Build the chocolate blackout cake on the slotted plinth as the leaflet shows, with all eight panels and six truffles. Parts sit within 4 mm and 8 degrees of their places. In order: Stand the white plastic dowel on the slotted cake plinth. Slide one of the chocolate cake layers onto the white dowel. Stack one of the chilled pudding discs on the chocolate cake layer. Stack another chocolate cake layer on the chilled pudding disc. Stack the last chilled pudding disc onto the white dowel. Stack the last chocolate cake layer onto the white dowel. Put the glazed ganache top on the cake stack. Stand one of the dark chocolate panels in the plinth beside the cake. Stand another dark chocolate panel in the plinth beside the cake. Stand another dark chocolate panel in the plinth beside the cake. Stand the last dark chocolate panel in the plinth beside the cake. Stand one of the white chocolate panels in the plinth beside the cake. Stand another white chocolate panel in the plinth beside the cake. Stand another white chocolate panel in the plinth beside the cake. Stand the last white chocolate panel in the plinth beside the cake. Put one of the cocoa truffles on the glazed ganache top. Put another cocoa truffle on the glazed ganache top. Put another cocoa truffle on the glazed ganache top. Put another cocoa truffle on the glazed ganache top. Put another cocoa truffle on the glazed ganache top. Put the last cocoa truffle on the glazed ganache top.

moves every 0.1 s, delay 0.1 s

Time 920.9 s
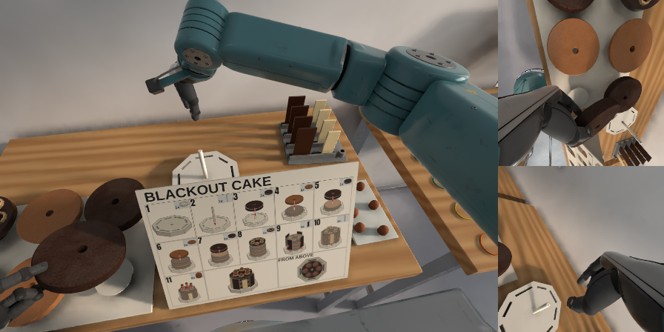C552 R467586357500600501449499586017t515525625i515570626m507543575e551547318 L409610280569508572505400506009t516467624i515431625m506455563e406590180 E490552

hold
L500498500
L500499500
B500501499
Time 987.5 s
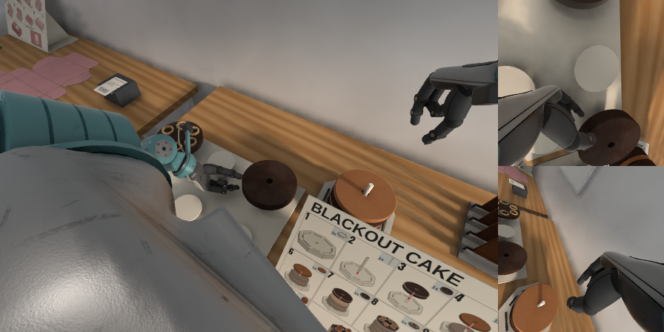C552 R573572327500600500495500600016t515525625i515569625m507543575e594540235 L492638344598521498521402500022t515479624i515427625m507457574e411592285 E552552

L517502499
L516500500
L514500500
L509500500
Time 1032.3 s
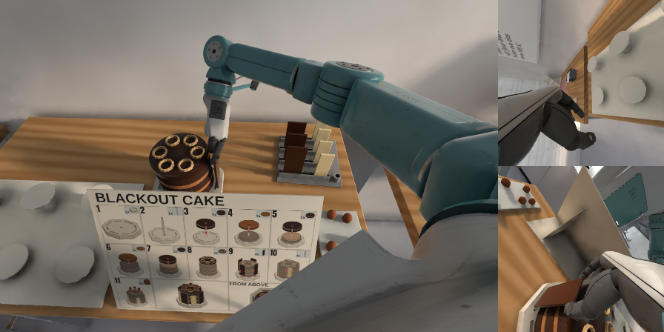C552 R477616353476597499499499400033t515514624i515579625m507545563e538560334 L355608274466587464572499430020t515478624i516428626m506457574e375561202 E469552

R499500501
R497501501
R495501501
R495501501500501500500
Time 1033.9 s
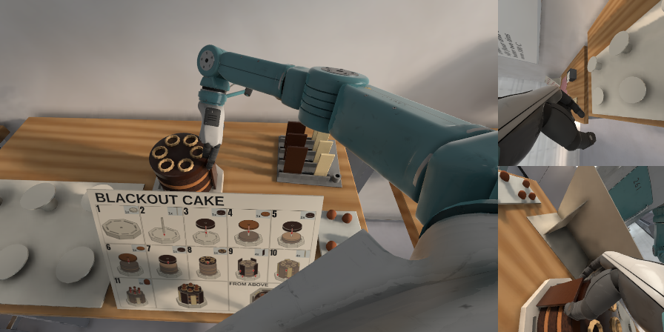C552 R474622353479598501498501400033t515514624i515579625m507545563e532561332 L355608274466587464572499430020t515478624i516428626m506457574e375561202 E469552

R499500500
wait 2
Rt500508499i500491499
Rt500500501i500499500
Rt500499500i500501500
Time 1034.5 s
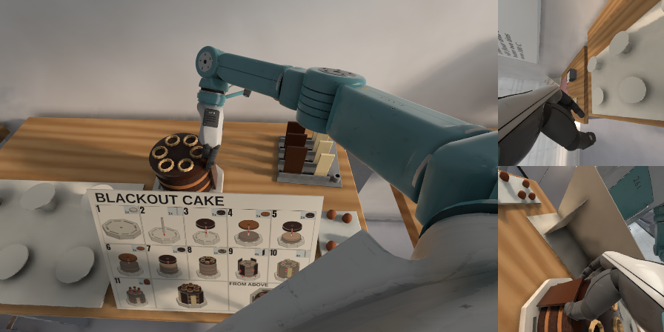C552 R474622353479598501498501400033t515514624i515579625m507545563e531561332 L355608274466587464572499430020t515478624i516428626m506457574e375561202 E469552

Rt500499500i500502500
Rt500499499i500502500
Rt500498500i500503500
Rt500494500i500506500m500499504
Rt500495500i500505500m500500506
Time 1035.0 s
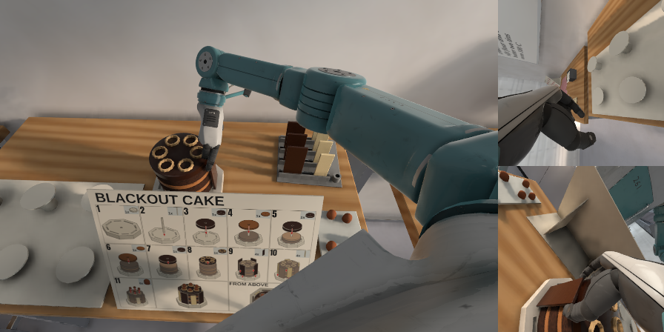C552 R474622353479598501498501400038t515510624i515583625m507545563e531561332 L355608274466587464572499430020t515478624i516428626m506457574e375561202 E469552

Rt500497500i500503500m500500506
Rm499500506
R500494500m499500505
R500484500m500499504
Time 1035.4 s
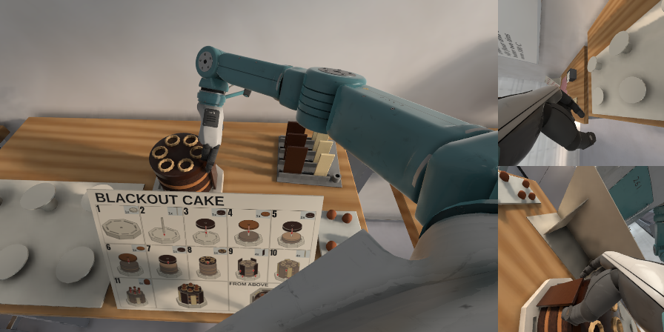C552 R474622353479598501498501400044t515506624i515587625m506544571e532561332 L355608274466587464572499430020t515478624i516428626m506457574e375561202 E469552

R503475500
R508470500
R512473501500501500500m500500501e520488508
R513482502500503500500
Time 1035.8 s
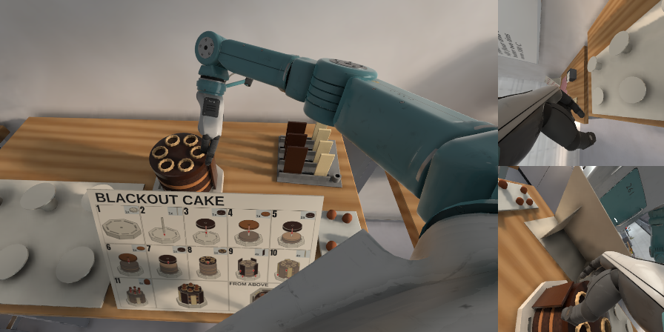C552 R476611353479598502498501400043t515506624i515587625m506543574e538557335 L355608274466587464572499430020t515478624i516428626m506457574e375561202 E469552

R515491504499508499500
R519496506499515498500
R524500509499521497500
R529502511499525497500
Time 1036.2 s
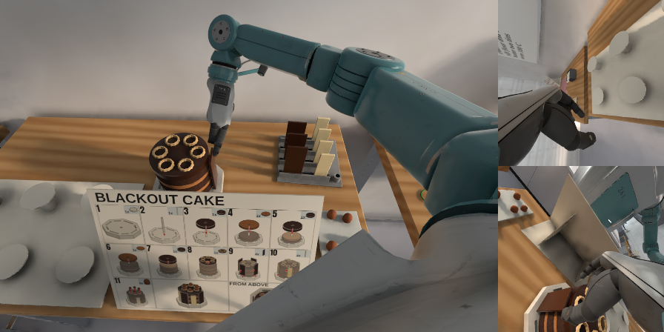C552 R483607355482598504482501402043t515506624i515587625m506543574e550556336 L355607274466587464572499430020t515478624i516428626m506457574e375561202 E469552

R531502512499527497500
R532502512498528497500
R532502512498528497500
R532503513497527498500e538496491
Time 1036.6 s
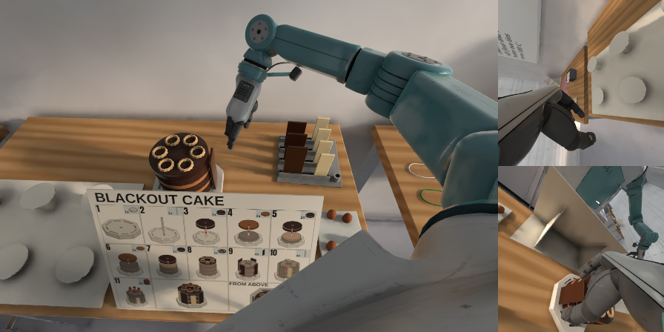C552 R498608361490599509441501419044t515506624i515587625m506543574e568557334 L355607274466587464572499430020t515478624i516428626m506457574e375561202 E469552

R531503513497527498500e536494490
R532503513497528498500
R532503513497528498500
R532502513497527499500
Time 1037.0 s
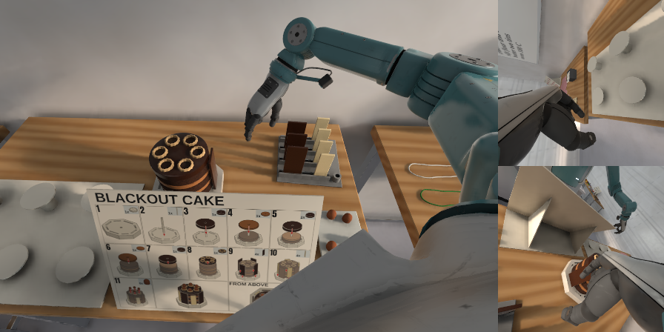C552 R510609366496600507416501445043t515506624i515587625m506543574e582555329 L355608274466587464572499430020t515478624i516428626m506457574e375561202 E469552

R532502513497527499500
R532502513497527499500
R530503512497527499500
R528504511497525500500
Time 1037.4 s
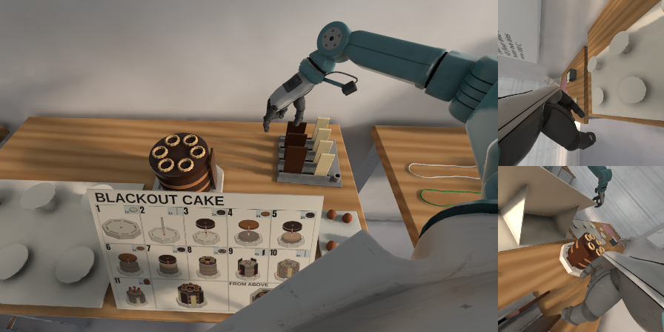C552 R524610371500600504402500482044t515506624i515587625m506543574e594552323 L355607274466587464572499430020t515478624i516428626m506457574e375561202 E469552

R523505510497521500500
R515506507498514500500
R509510504499508500500
R506516502
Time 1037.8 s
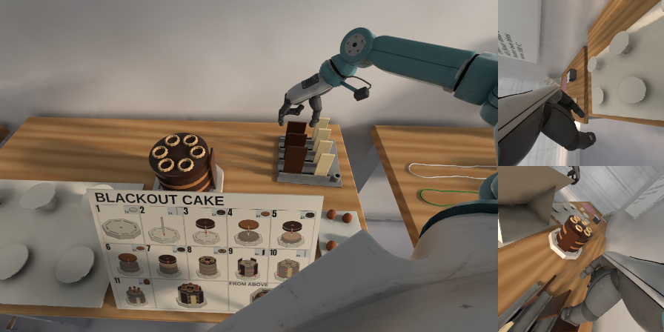C552 R532612375500600500400500509044t515506624i515587625m506543574e598551320 L355607274466587464572499430020t515478624i516428626m506457574e375561202 E469552

R504515501
R502509501
hold
hold
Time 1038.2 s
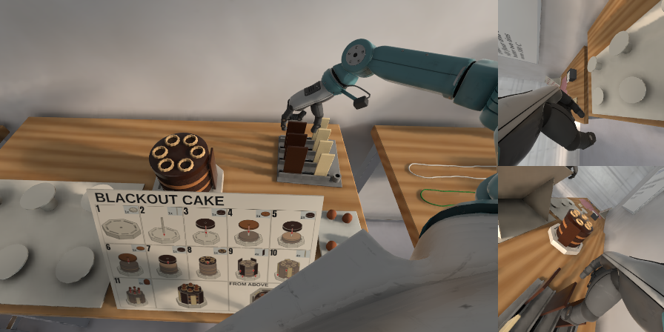C552 R534617375500600500401500510044t515506624i515587625m506543574e598552320 L355607274466587464572499430020t515478624i516428626m506457574e375561202 E469552

hold
R499506499500501500500
R498513500
R499515500
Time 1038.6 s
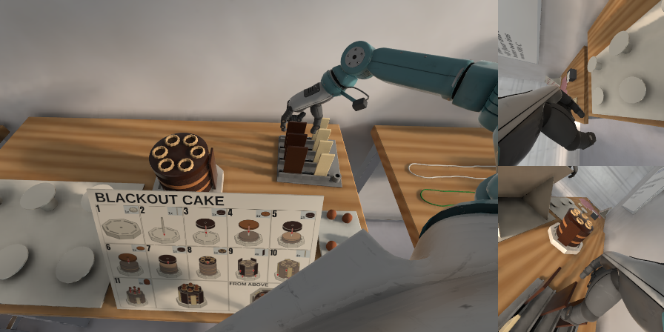C552 R533620375500600500401500511044t515506624i515587625m506543574e597553320 L355607274466587464572499430020t515478624i516428626m506457574e375561202 E469552

R500513500
R500508500
hold
hold
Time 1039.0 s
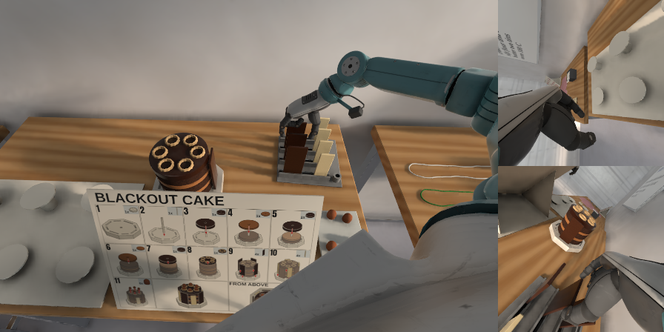C552 R533623375500600500401500511044t515506624i515587625m506543574e596555320 L355607274466587464572499430020t515478624i516428626m506457574e375561202 E469552

hold
Rt500505500i500495500
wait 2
Rt500504500i500495500
Rt500504500i500495500
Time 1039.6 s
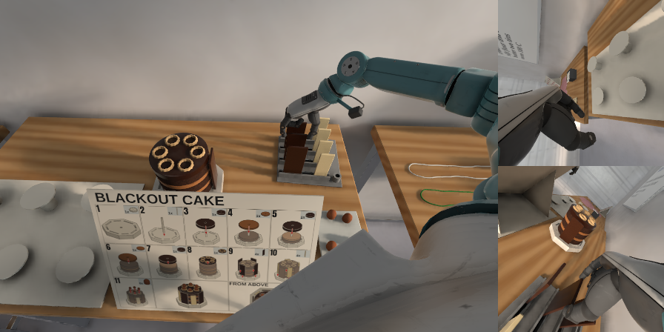C552 R533623375500600500401500511036t515511624i515581625m506543574e596555320 L355607274466587464572499430020t515478624i516428626m506457574e375561202 E469552

Ri500495500
Rt500502500i500497500
Rt501509499i501492499m500500497
Rt501515498i502486498
Rt501516498i502485498m500500497
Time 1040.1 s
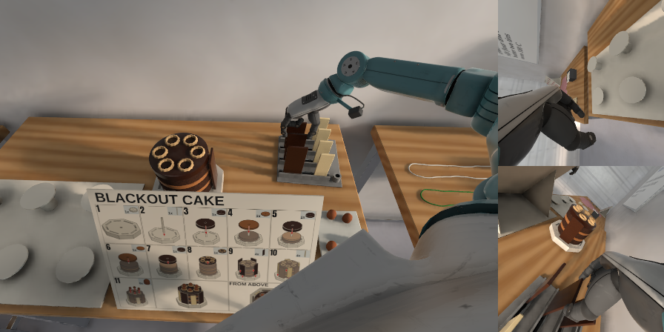C552 R533623375500600500401500511033t515513624i515579625m506543572e596555320 L355607274466587464572499430020t515478624i516428626m506457574e375561202 E469552

R500494500t501517498i502483497m500500497e501493501
R500484500i501483497m500500497
R499476500m500500497
R497476500m500500497
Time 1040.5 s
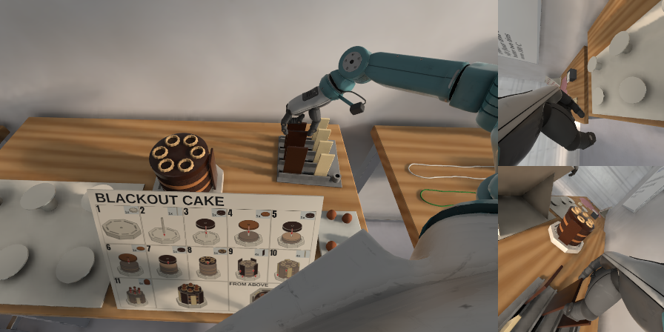C552 R533618375500600500401500511033t515513624i515578625m506543569e598552320 L355608274466587464572499430020t515478624i516428626m506457574e375561202 E469552

R490480501
R480487502m500500497
R468492502500499500500
R457493503500498500500m500500497
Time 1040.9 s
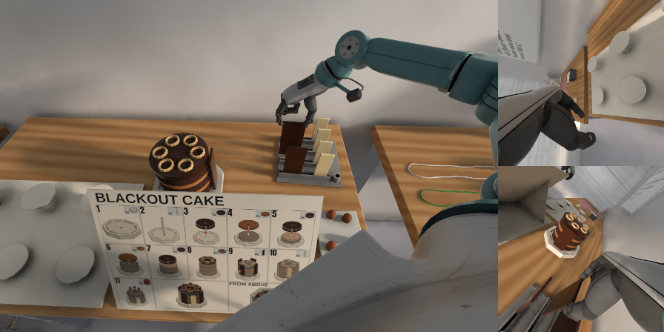C552 R525612376500600500401500511033t515513624i515578625m506543566e594552323 L355608274466587464572499430020t515478624i516428626m506457574e375561202 E469552

R450493504500498500500
R447493504500498500500
R446493503501498501500m500501499
R446493504501498501500
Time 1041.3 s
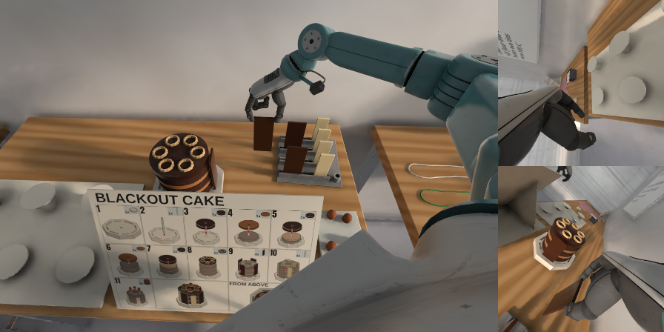C552 R503609377500600500400500507033t515513624i515578625m506544564e579555330 L355608274466587464572499430020t515478624i516428626m506457574e375561202 E469552

R446493504e457500515
R446493504500498500500e454497513
R447492504501498501500
R447492503501498501500
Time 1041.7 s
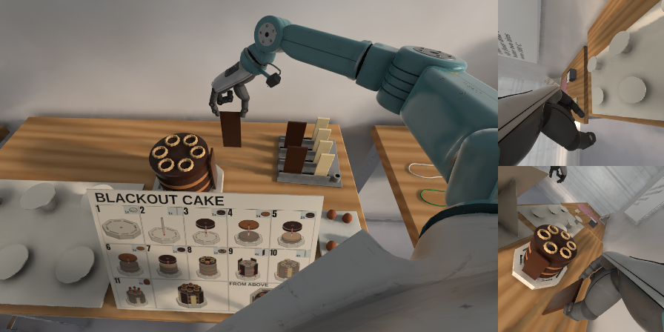C552 R481606379500600500400500504033t515513624i515578625m506544563e560555336 L355607274466587464572499430020t515478624i516428626m506457574e375561202 E469552

R448493503501498501500
R450493504500498500500
R457495503500498500500
R467497500
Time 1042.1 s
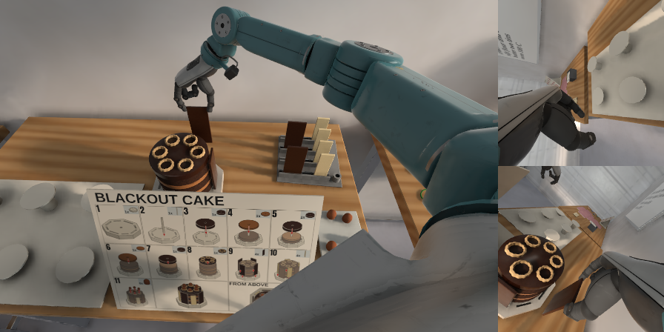C552 R460603380499600499400499501033t515513624i515578625m506544563e537553336 L355607274466587464572499430020t515478624i516428626m506457574e375561202 E469552

R480502495
R490508489
R496515487
R499520491
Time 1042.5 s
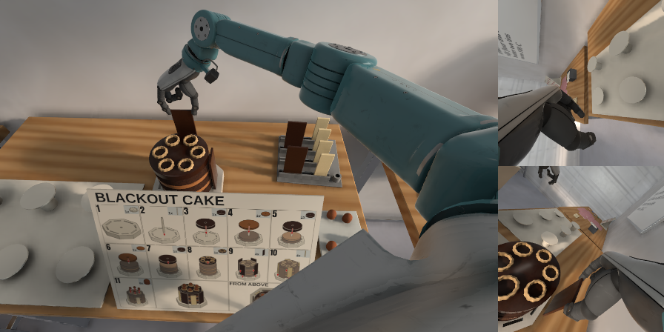C552 R454606377499600500400499501033t515513624i515578625m506544563e533555334 L355607274466587464572499430020t515478624i516428626m506457574e375561202 E469552

R500522495
R500522497
R500516499
R500508499
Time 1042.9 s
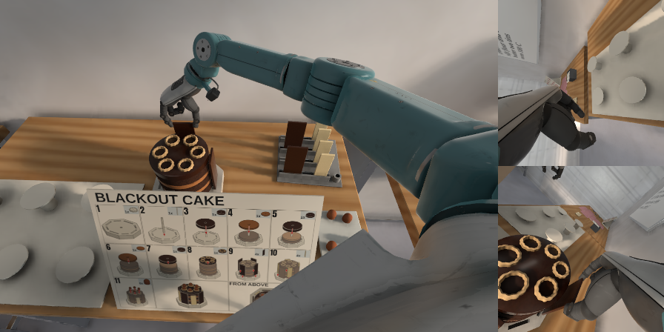C552 R454615375499600500400499501033t515513624i515578625m506544563e533559333 L355607274466587464572499430020t515478624i516428626m506457574e375561202 E469552

R500502500
hold
hold
R500500499
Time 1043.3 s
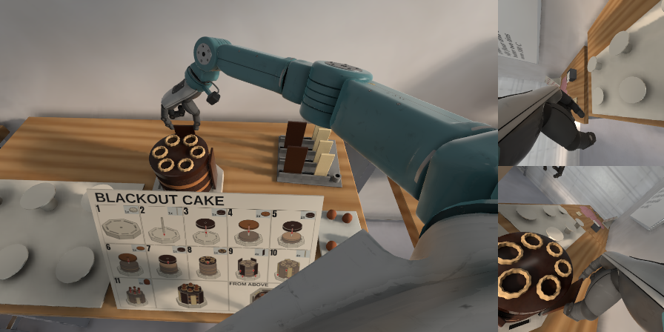C552 R454615375499600500400499501033t515513624i515578625m506544563e533560333 L355607274466587464572499430020t515478624i516428626m506457574e375561202 E469552

R501501497
R502503496e506499502
R502504497
R501503498
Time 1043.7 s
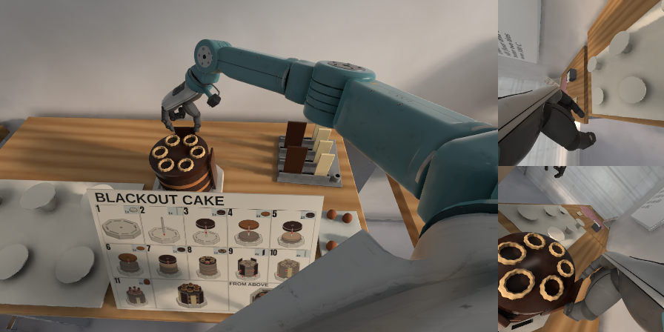C552 R455617374499600500400499501033t515513624i515578625m506544563e535559333 L355607274466587464572499430020t515478624i516428626m506457574e375561202 E469552

R500504499
R500505499
R500506500
R500505500
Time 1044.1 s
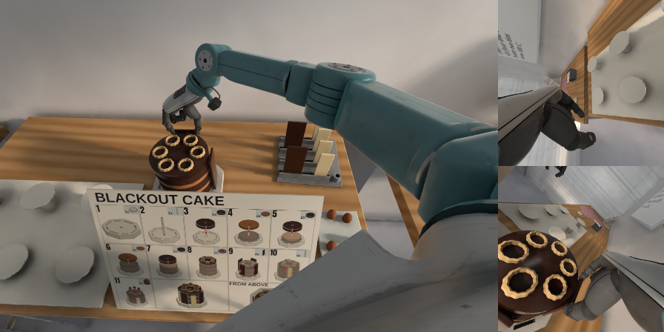C552 R455619374499600500400499501033t515513624i515578625m506544563e535560333 L355607274466587464572499430020t515478624i516428626m506457574e375561202 E469552

R500505500501499500500
R499505500
R499505500501500499500
R499504500
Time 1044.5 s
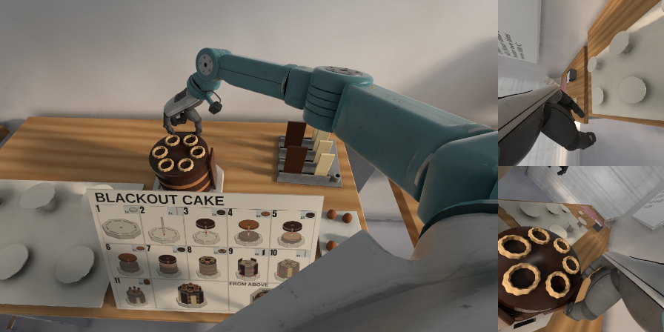C552 R454621374500600501400500500033t515513624i515578625m506544563e534561333 L355607274466587464572499430020t515478624i516428626m506457574e375561202 E469552

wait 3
Rt500509499i501492499
Rt500499500i500499500
Ri500501500
Rt500498500i500501500
Rt500499500i500502500
Rt500498500i500503500
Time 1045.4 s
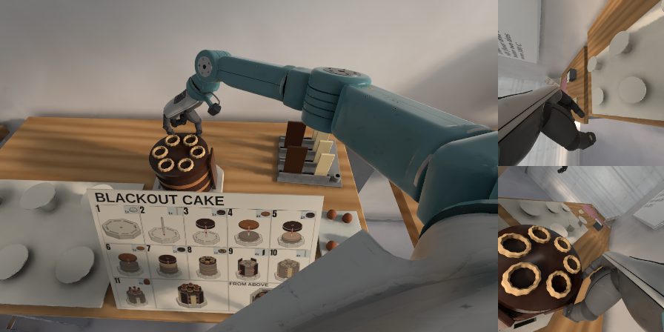C552 R454621374500600501400500501038t515510624i515581625m506544563e534562332 L355607274466587464572499430020t515478624i516428626m506457574e375561202 E469552

Rt500495500i500507500m500499504
Rt500496500i500506500m500500506
Rm500500507
Ri500501500m500500506
R500494500m500500505
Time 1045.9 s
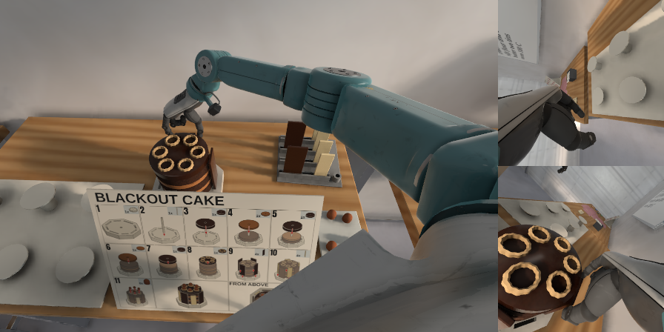C552 R454621374500600501400500501044t515506624i515587625m506544569e534562332 L355607274466587464572499430020t515478624i516428626m506457574e375561202 E469552

R500483500m500500504
R500474503t500501500
R501470507
R505473508
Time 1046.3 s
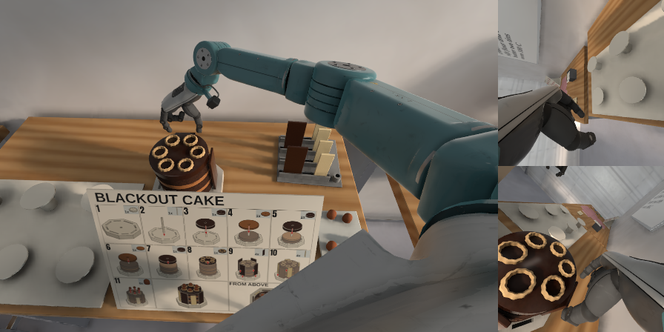C552 R454612375500600502400500501044t515507624i515587625m506544574e535557334 L355607274466587464572499430020t515478624i516428626m506457574e375561202 E469552

R511482506499500500500
R521491501498501500500
R534498496497502500500
R545502493497502500500e549501503
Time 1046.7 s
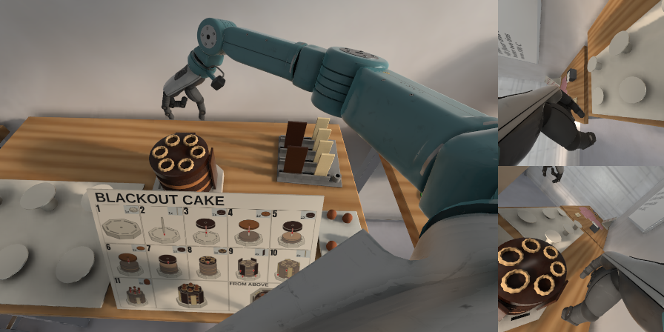C552 R461607376500600500400500502044t515507624i515587625m506544574e544556336 L355607274466587464572499430020t515478624i516428626m506457574e375561202 E469552

R552503492496501500500
R555504490496501500500
R555504490496502500500
R555503490495502500500
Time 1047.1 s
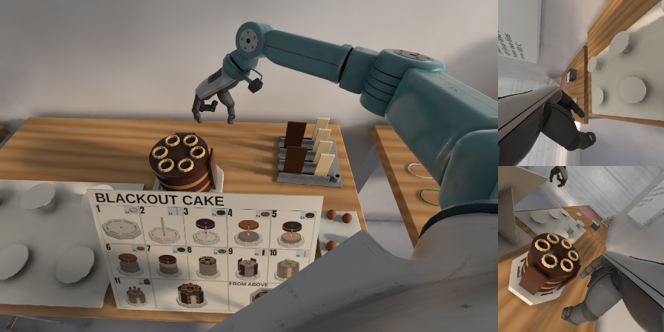C552 R483608372500600496400500504044t515507624i515587625m506544574e567557334 L355608274466587464572499430020t515478624i516428626m506457574e375561202 E469552

R556504490495502500500
R556504491496502500500
R556504491496502500500
R554504491495501500500
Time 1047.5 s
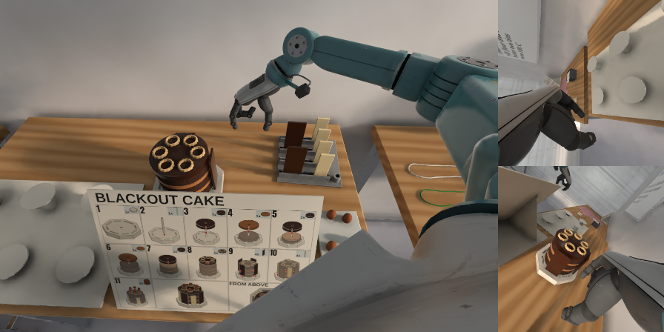C552 R506610368499599490400500508044t515507624i515587625m506544574e587555327 L355608274466587464572499430020t515478624i516428626m506457574e375561202 E469552

R553504491495501500500e534487481
R547505492496502500500
R536507493497502500500
R524512495
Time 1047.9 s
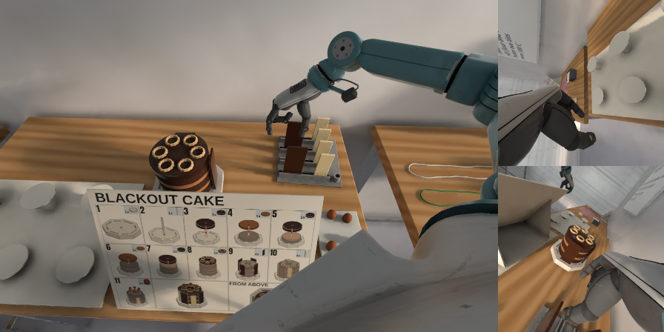C552 R527611364498599484401500510044t515507624i515587625m506544574e599550319 L355607274466587464572499430020t515478624i516428626m506457574e375561202 E469552

R513517498
R506516500
R502509500
hold
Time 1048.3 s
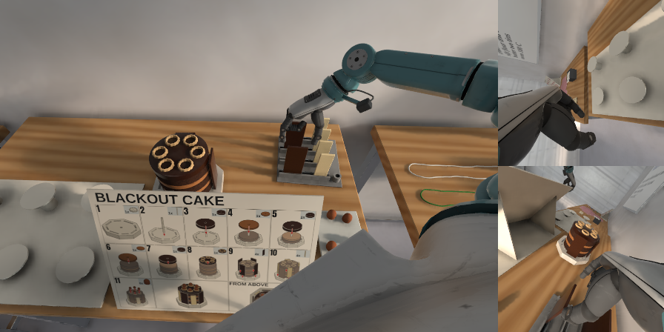C552 R532617363498599483401500511044t515507624i515587625m506544574e600551318 L355607274466587464572499430020t515478624i516428626m506457574e375561202 E469552

hold
hold
R499506500
R499512500499500500500
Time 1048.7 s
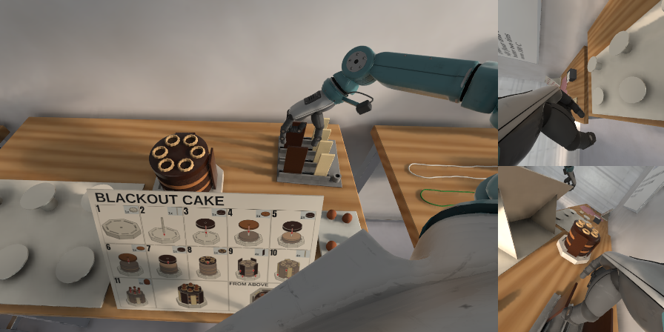C552 R532618363498599483401500511044t515507624i515587625m506544574e600552318 L355607274466587464572499430020t515478624i516428626m506457574e375561202 E469552

R500515500
R500513500
R500508500
hold
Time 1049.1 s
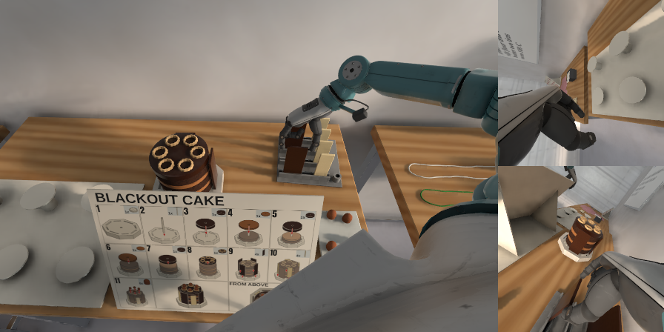C552 R532624363498598482401500511044t515507624i515587625m506544574e598554319 L355607274466587464572499430020t515478624i516428626m506457574e375561202 E469552

hold
R500500500t500503500i500497500
Rt500505500i500494500
hold
Rt500504500i500495500
Rt500504500i500495500
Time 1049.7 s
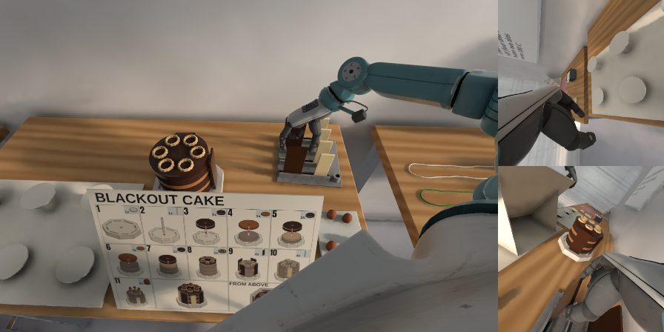C552 R532624363498598482401500511037t515511624i515582625m506544574e598554319 L355607274466587464572499430020t515478624i516428626m506457574e375561202 E469552

Ri500495500
Rt500502500i500497500
Rt501508499i501492499m500500498
Rt501514498i501486498m500500497
Rt501516498i502485498
R500498500t501517498i502483498m500500497
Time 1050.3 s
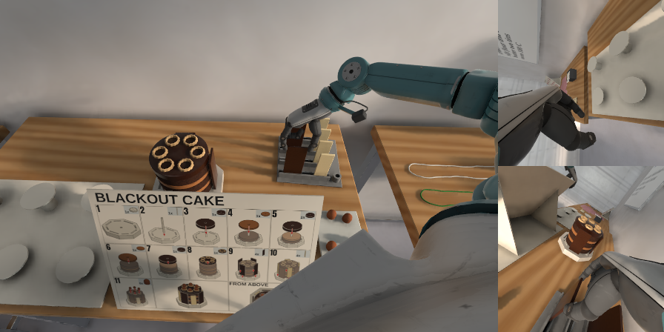C552 R532624363498598482401500511033t515513624i515579625m506544572e598554319 L355607274466587464572499430020t515478624i516428626m506457574e375561202 E469552

R500489500m500500497
R500479500m500500497
R499475498m500500497
R497478495
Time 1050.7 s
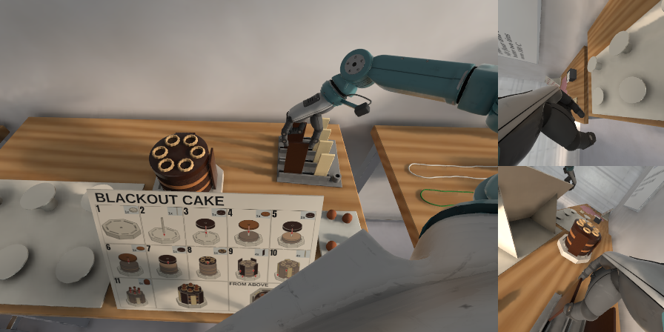C552 R532617363498598483401500511033t515513624i516578626m506544568e600551318 L355607274466587464572499430020t515478624i516428626m506457574e375561202 E469552

R491484487t501517498m500500497
R485491478
R478494468500499500500m500500497
R472495461500498500500
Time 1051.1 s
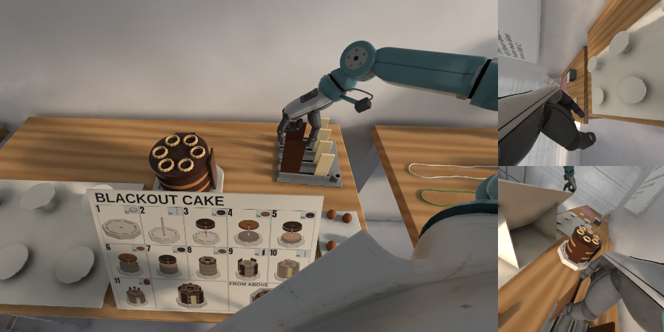C552 R526612354498598483401500510033t515513624i516578626m506544565e602549317 L355607274466587464572499430020t515478624i516428626m506457574e375561202 E469552

R466495459500498501500
R462494461500498501500m500501498
R459493465e485505512
R456493469499498500500
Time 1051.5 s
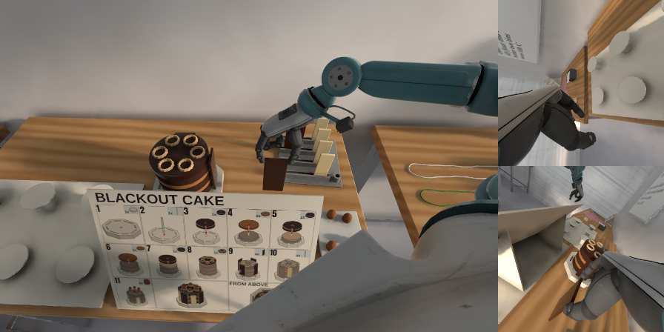C552 R511609338499599483400500507033t515513624i516578626m506545563e600550319 L355607274466587464572499430020t515478624i516428626m506457574e375561202 E469552

R453493473499498501500
R451494476500498501500
R449494481
R448493485500498500500
